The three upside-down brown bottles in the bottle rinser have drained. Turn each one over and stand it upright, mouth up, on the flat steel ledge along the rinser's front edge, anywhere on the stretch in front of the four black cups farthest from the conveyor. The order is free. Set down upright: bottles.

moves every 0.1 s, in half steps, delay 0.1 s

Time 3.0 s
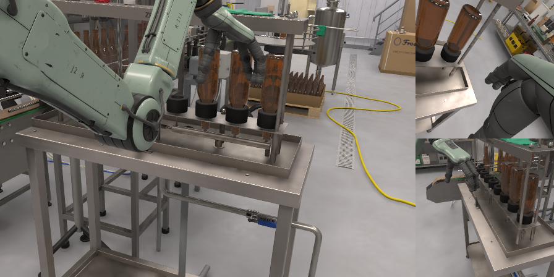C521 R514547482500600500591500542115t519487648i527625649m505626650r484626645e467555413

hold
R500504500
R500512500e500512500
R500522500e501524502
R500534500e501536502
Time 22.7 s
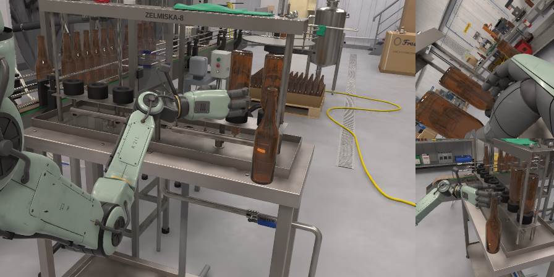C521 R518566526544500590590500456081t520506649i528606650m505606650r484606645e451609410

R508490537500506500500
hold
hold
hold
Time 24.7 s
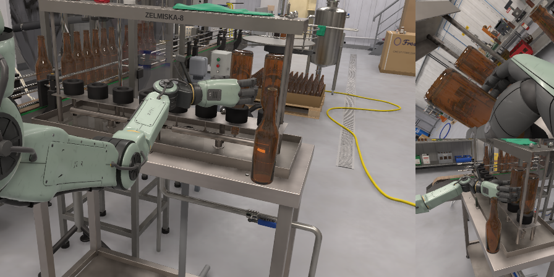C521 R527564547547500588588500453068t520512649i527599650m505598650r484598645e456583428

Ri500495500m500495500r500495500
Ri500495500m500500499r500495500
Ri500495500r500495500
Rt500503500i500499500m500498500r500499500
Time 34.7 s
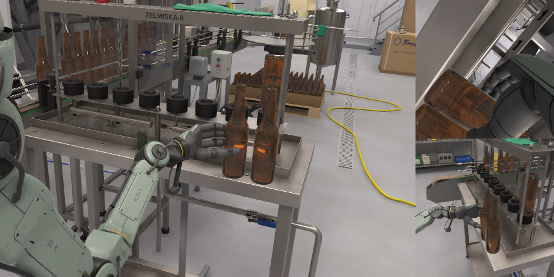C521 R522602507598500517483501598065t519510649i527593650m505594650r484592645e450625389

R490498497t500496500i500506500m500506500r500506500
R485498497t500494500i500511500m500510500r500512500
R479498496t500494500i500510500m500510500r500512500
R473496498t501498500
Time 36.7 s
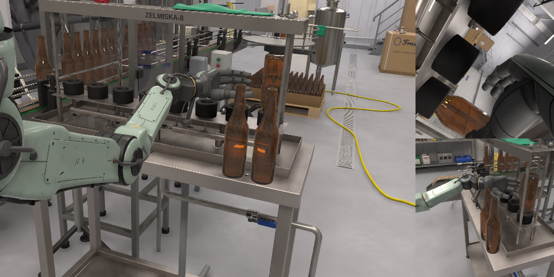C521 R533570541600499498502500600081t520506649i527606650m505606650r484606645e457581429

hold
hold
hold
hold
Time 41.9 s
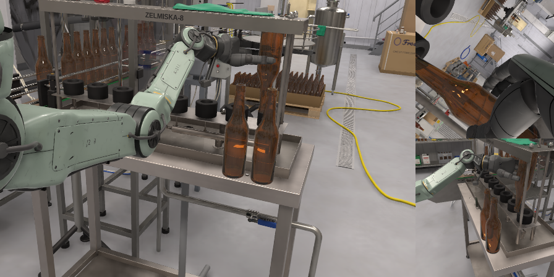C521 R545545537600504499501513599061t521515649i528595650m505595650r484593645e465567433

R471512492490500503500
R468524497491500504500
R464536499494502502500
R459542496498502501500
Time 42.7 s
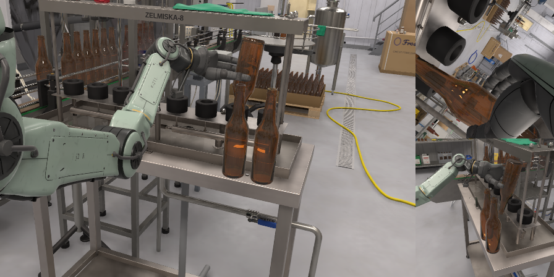C521 R529558533599514496502514599061t521515649i528595650m505595650r484593645e456578431

R444514480532508519500
R447512483531506517500
R445508484532506516500
R447508483532506516500
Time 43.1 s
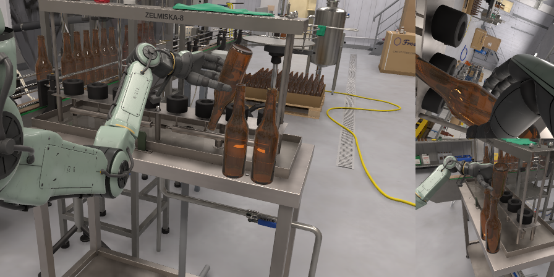C521 R515563528595530497507487599061t521515649i528595650m505595650r484593645e450588427

R449504486532506516500
R452504489532504516500
R454506490531504517500
R459506489532504519500t497521497
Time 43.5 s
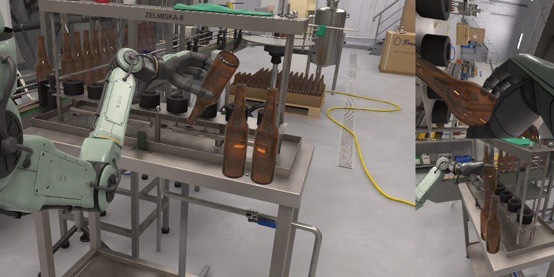C521 R503565526591542503513464592061t521515649i528595650m505595650r484593645e444594423

R464506489532502519500
R468508491531502517500
R476508491531504517500
R478508491530502520500
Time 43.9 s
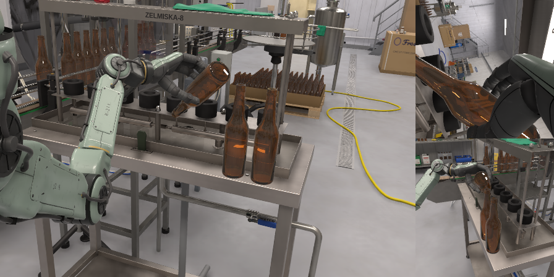C521 R495567524584553513521445581061t520515649i528595650m505595650r484593645e440600420

R482510493530500520500
R485510494530502520500
R488512491530502520500
R491512492529502518500
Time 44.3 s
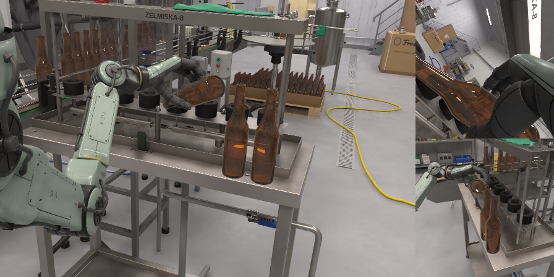C521 R491570523575561526532432566061t520515649i528594650m505595650r484593645e439604416

R492512493527500519500
R494512492529500521500
R497514492529500521500
R497512492529500521500
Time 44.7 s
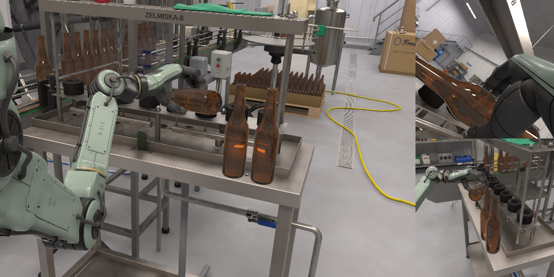C521 R489573523566564539542426552061t519515649i527594650m505595650r484593645e439609412

R497512492529500521500
R498512494529500521500
R500514493529500521500t500522497r500497499
R501514492530500523500
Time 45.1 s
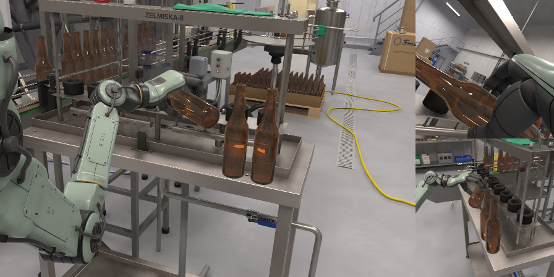C521 R488577522554564555557424533061t519515649i527594650m505595650r484593645e440613407

R503514490528500524500
R504514492527498522500
R504514492527498522500
R504514492527498522500
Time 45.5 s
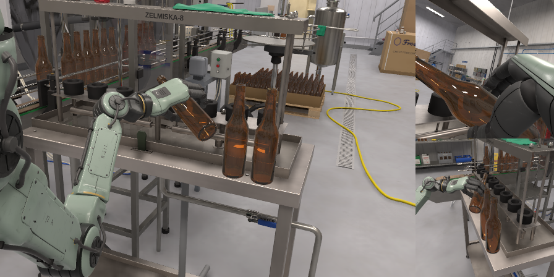C521 R488580521542559569570430517061t519515649i527594650m505595650r484593645e441617402

R502514493527498522500
R504514492528500524500
R504516492528500524500
R505516494527498522500t502522497
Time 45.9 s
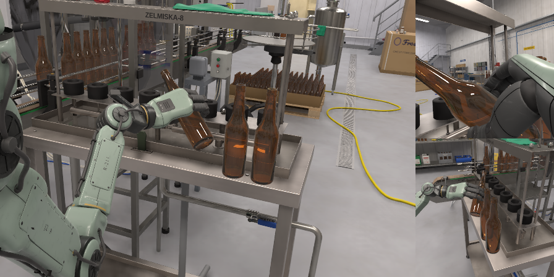C521 R489584520531549581581442504061t519515649i527594650m505595650r484593645e442621397

R507514492527498522500
R506514491528498524500
R504516492527496525500
R504516492527496525500
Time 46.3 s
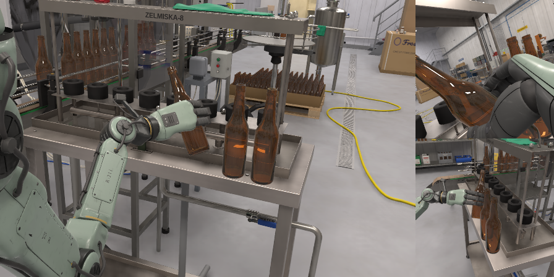C521 R489586519523537590589456495061t519515649i527594650m505595650r484593645e443624392

R504516492527498525500
R504518492527498525500
R504518495527496525500
R504520495525496523500
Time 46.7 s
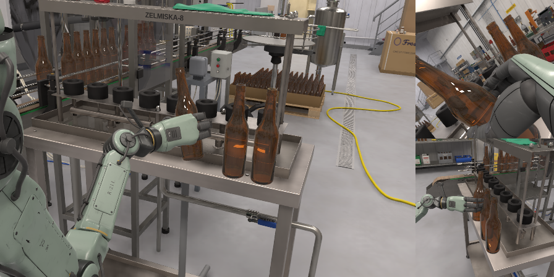C521 R490590518515521597596476491061t519515649i527594650m505595650r484593645e443626388

R502520493527496525500
R502520493524496525500
R502512496514498515500
hold
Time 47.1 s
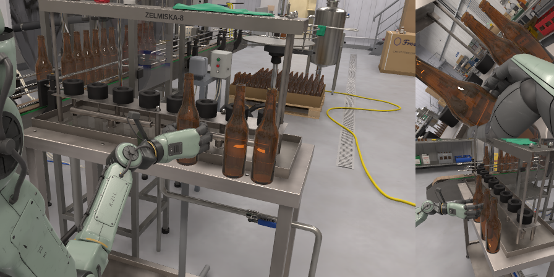C521 R490594517509503600600498491061t519515649i527594650m505595650r484593645e443629384

hold
hold
R499500498
R499504498
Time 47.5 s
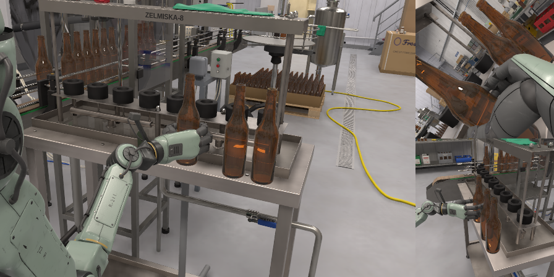C521 R490594517509503600600498491061t519515649i527594650m505595650r484593645e443629383

R500508500
R500510500
R502510499
R499508498
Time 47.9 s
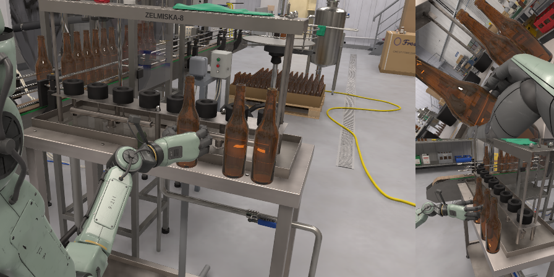C521 R490596517509503600600498491061t520515649i527594650m505595650r484593645e443629383

R499510498
R500512500t502522497m501493498r499498500
R501498502
hold
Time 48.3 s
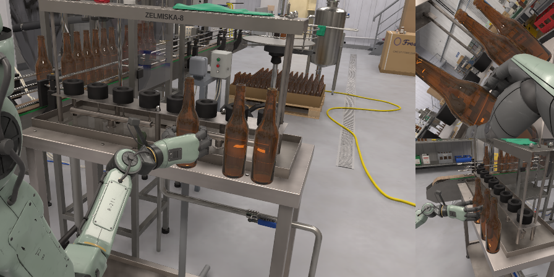C521 R490597517509502600600498491061t521515649i528594650m505595650r484593645e443629382

hold
hold
hold
hold
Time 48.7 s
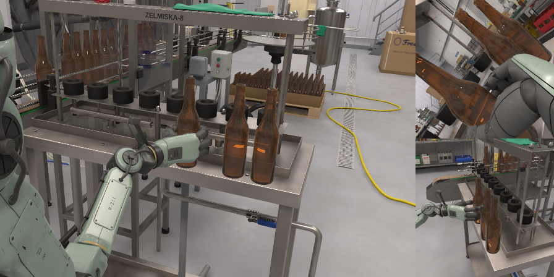C521 R490597517509503600600498491060t521515649i528595650m506594650r483593645e443629383

R500500500t500511499i500494499m500497499
Rt500499500i500499500m500500501r500499500
Ri500501500m500501500r500501500
R500502497
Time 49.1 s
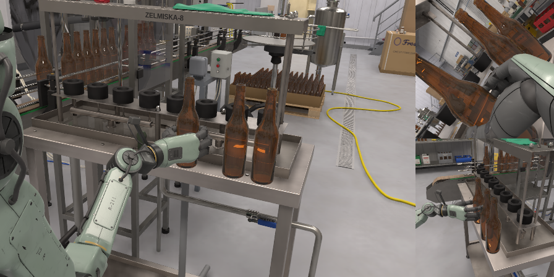C521 R490597517509503600600498491063t520513649i528595650m506595650r483593645e443629383

Rt501500500i500501500m500501499r500502500
R501500494i500501500m500502500r500502500
R500498490t500496500i500505500m500505500r500506500
R498498484t499492500i500508500m500508500r500510500
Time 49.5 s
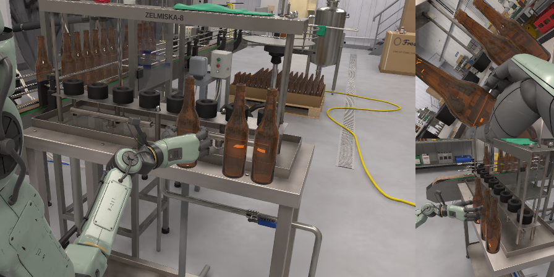C521 R490597516509503600600498491065t521512649i528597650m506597650r483595645e443629382

R498498471i500508500m500508500r501510500
R494496456t499497500
R492494436
R486488422t499500500i499502500m500502500r500502500
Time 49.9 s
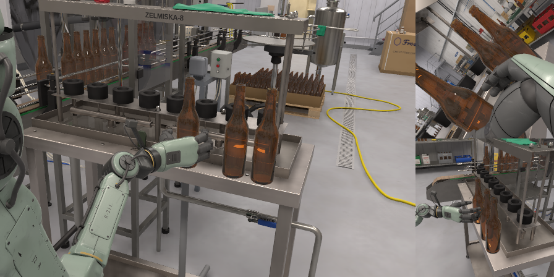C521 R489596508509503600600498491081t520506649i528605650m506605650r484606645e442632377

R486480415t499496500i499505500m500505500r500505500
R484476417i500505500
R487480430t500497500
R491484449
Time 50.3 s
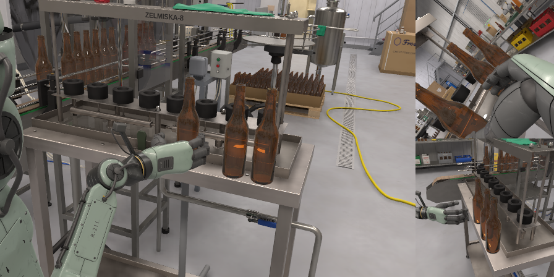C521 R487593492509503600600498491088t519503649i527610650m506610650r484610645e440636362

R495490474
hold
hold
hold
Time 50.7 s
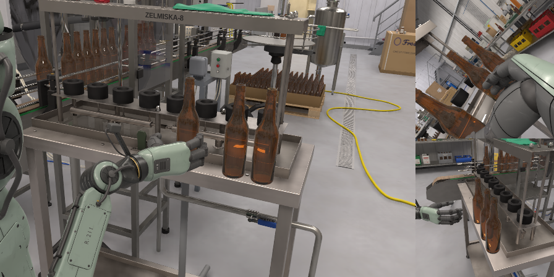C521 R485591485509503600600498491090t519502649i527610650m506610650r484611645e439637357

hold
hold
hold
R501502502
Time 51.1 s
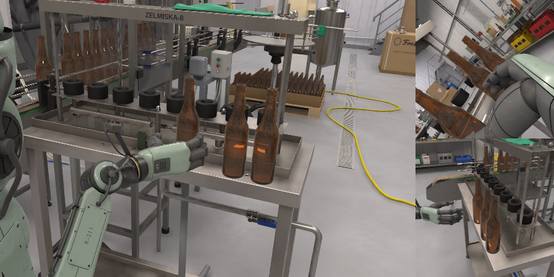C521 R485591485509503600600498491090t519502649i527610650m506610650r484611645e439637357

hold
hold
hold
hold
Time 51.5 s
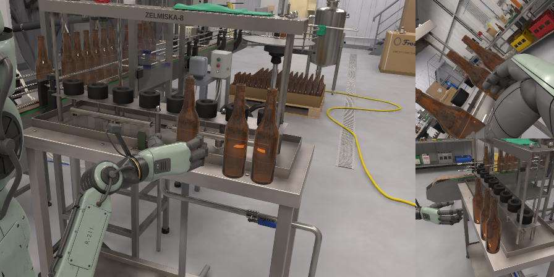C521 R485591485509503600600498491090t519502649i527610650m506610650r484611645e439637357

hold
hold
hold
hold
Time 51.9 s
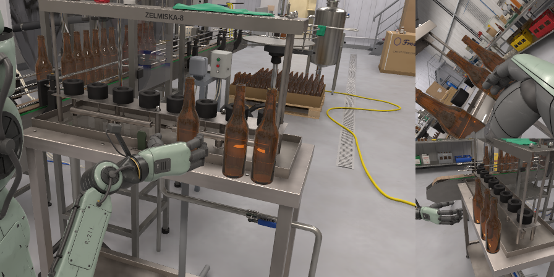C521 R485591485509503600600498491090t519502649i527610650m506610650r484611645e439637357

hold
hold
hold
hold
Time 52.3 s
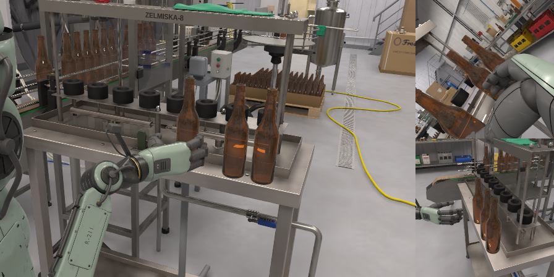C521 R485591485509503600600498491090t519502649i527610650m506610650r484611645e439637357

hold
hold
hold
hold
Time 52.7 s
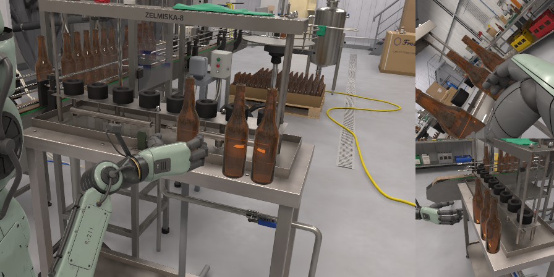C521 R485591485509503600600498491090t519502649i527610650m506610650r484611645e439637357

done
